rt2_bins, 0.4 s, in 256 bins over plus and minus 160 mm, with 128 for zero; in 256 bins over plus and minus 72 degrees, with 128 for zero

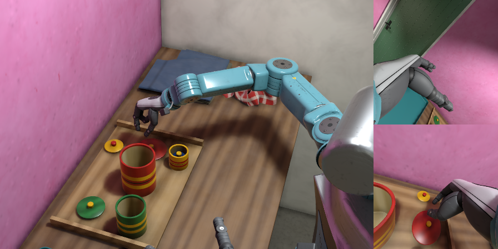R 587 -497 904, 25 16 -96, 73 -68 7, 9, tips 15 30 124, 15 64 125, 7 44 74. L 489 180 1281, 43 -90 -5, -90 -43 3, 96, tips 15 12 123, 21 -106 124, 4 -106 125. Base. Camera 517 633 1906, -4 -75 -66, -100 4 1

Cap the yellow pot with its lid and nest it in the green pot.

0 179 105 112 136 127 111 232 128 128 128 128 128 128 128 128 128 128 128 128 128 128 128 0 128 128 128 128 128 128 128 128 128 128 128 128
